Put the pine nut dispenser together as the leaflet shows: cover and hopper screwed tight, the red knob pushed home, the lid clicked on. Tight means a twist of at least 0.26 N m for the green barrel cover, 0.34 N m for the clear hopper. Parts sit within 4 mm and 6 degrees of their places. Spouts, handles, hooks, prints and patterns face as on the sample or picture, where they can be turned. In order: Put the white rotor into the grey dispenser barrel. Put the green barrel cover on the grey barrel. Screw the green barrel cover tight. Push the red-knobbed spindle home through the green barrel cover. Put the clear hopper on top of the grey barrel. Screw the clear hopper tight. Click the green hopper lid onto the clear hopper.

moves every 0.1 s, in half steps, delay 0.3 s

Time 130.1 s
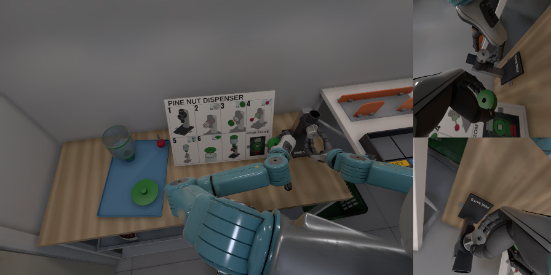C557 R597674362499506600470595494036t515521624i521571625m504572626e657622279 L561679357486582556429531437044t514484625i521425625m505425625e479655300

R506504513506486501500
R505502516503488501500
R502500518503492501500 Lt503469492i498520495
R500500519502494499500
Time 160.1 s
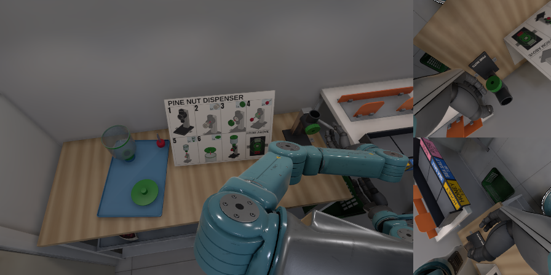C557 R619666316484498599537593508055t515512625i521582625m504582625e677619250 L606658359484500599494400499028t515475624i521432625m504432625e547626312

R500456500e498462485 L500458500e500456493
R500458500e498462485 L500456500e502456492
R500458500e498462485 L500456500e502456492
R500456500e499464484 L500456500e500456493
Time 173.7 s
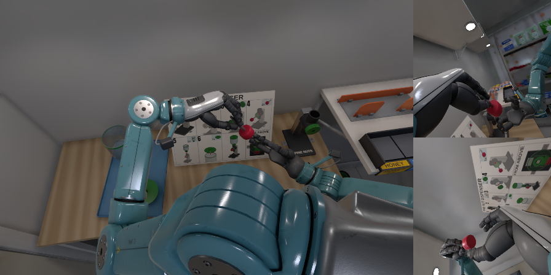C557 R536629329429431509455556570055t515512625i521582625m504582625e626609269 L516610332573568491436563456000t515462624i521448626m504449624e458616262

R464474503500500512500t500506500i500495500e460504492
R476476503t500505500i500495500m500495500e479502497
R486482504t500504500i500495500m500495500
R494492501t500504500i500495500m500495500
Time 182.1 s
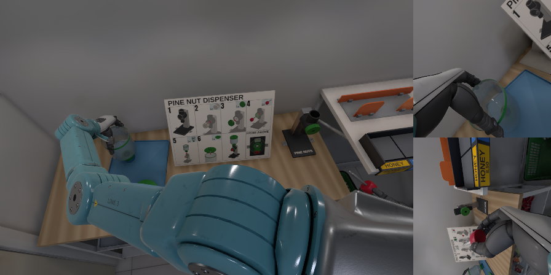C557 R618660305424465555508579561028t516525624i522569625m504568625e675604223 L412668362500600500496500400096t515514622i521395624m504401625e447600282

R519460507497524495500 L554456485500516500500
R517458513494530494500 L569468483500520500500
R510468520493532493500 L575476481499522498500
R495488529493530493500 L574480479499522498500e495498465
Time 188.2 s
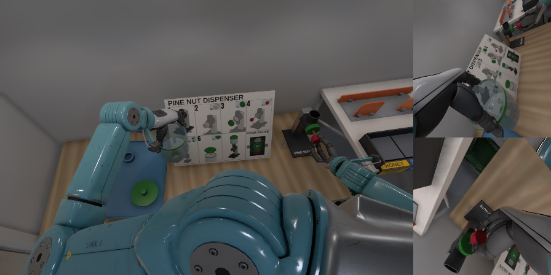C557 R600674358485500599502600500028t513524624i522567624m504567624e635619255 L469643345500600501442500419096t515514622i521394624m504400626e442599257

R495496526504500462500
R495496526504500462500 Lt501481504
R495496526504500462500e461484532 Lt501480504i499509502
R495498526504500462500e461478536
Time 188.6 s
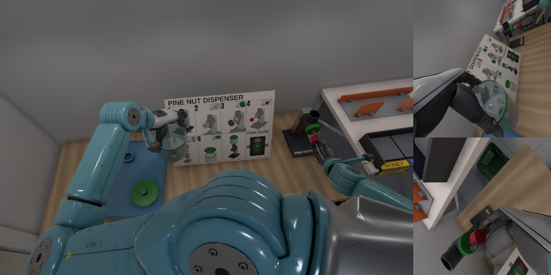C557 R599674358486501599524597503028t515524624i522567624m504567624e630619256 L469643345500600501442500419096t515513623i521395624m504400626e442599257

R497498525506500464500e458478535
R497496525506500464500
R497496525505500466500
R496496524503500475500
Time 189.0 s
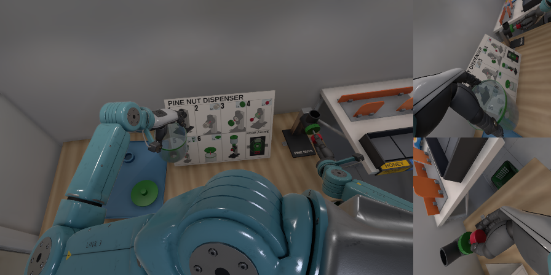C557 R599674358486501599552585507028t515524624i522567624m504567624e624618259 L469643345500600501442500419096t515513623i521395624m504400626e442599257

R495496522501500483500
hold
hold
hold
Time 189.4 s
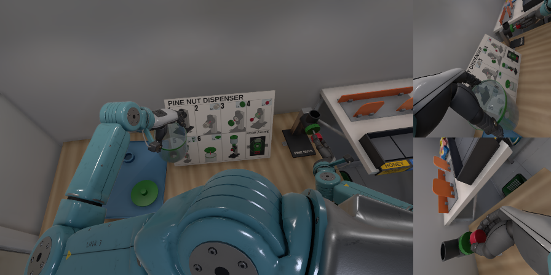C557 R599674359487500599568573509028t515524624i522567624m504567624e618616262 L469643345500600501442500419096t515513623i521395624m504400626e442599257

R495496526
R496496531
R494496532
R495496534
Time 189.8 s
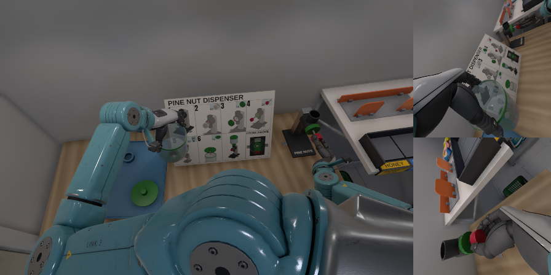C557 R599674359487501599570571509028t515524624i522567624m504567624e616616262 L469643345500600501442500419096t515513623i521395624m504400626e442599257

R495494534
hold
hold
hold
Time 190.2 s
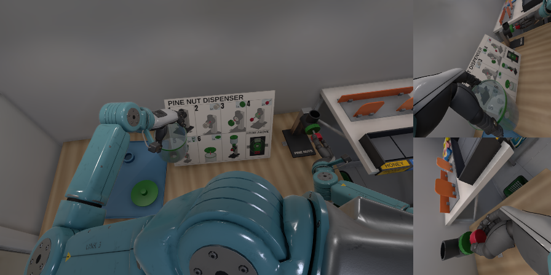C557 R599674359487500599570571509028t515524624i523567624m504566623e614615263 L469643345500600501442500419096t515513623i521395624m504400626e442599257

hold
R495494529498498504500
R495494529496500509500
R495496529497500518500
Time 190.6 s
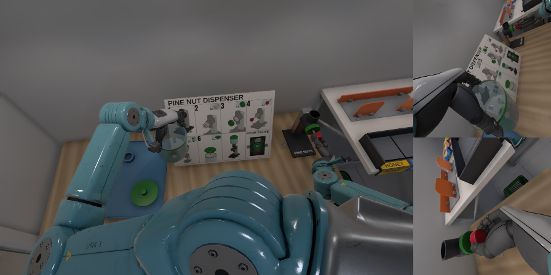C557 R599674360487500599570571509028t515524624i523567624m504567623e614615263 L469643345500600501442500419096t515513623i521395624m504400626e442599257

R495496529497500525500
R495496529495500529500
R495496529492498533500
R494496528493498535500
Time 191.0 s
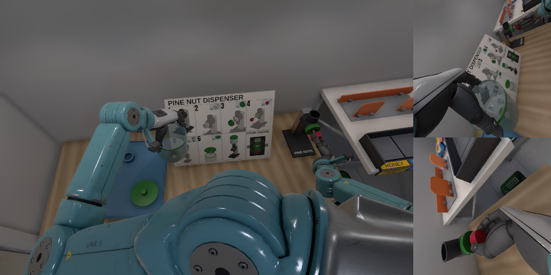C557 R599674360487500599562578508028t515524624i523567624m504567623e616615263 L469643345500600501442500419096t515513623i521395624m504400626e442599257

R494496528495500534500e517488513
R494496528494500532500e514484519
R494496528495500529500e511484517
R494496528496498524500
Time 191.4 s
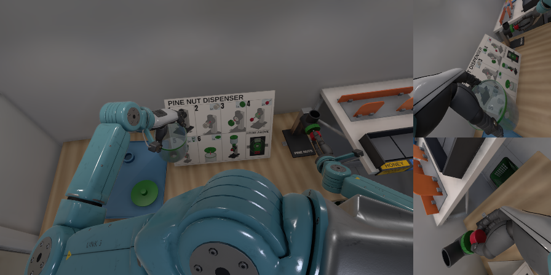C557 R599674361487501599542590505028t515524624i523567624m504567624e623616262 L469643345500600501442500419096t515513623i521395624m504400626e442599257

R494498528498498515500
R491498527498500508500
R491498527
hold
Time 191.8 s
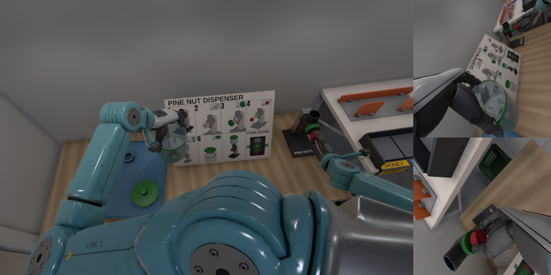C557 R599674362487501599525597503028t511525623i523567624m504568624e628615262 L469643345500600501442500419096t515513623i521395624m504400626e442599257

hold
R490498530
R491498534
R489496540
R488496545
R489496547
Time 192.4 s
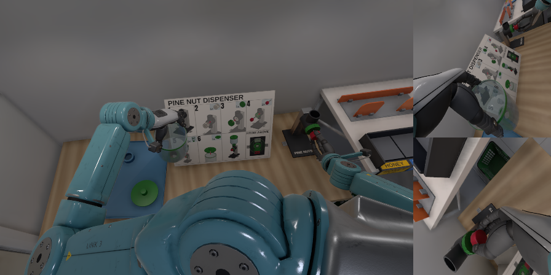C557 R599674362487501599523597502028t511524623i523566624m504567624e628615262 L469643345500600501442500419096t515513623i521395624m504400626e442599257

R489496542
hold
hold
hold
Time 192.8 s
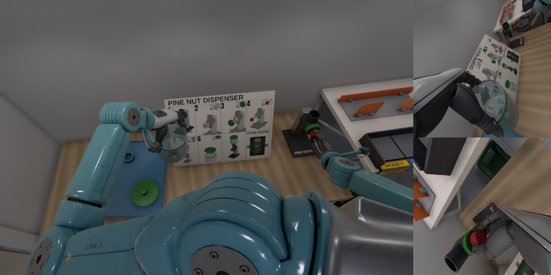C557 R599674363487501599523597502028t511524623i523566624m504567623e626614264 L469642345500600501442500419096t515513623i521395624m504400626e442599257

R489496540497498507500
R489496540498498515500
R489496540495500526500
R487496539493500535500
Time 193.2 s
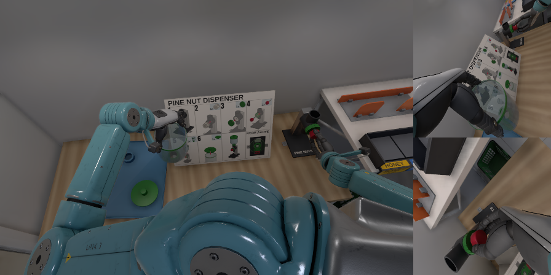C557 R599674363487500599523597503028t511523623i523566624m504567623e626614264 L469642345500600501442501419096t515513623i521395624m504400626e442599257

R487494539493498538500
R487494539493498538500
R486494537494500532500t513539486i497481494m500489498
R483494537496500524500 Lt502481504i499508502m500507500
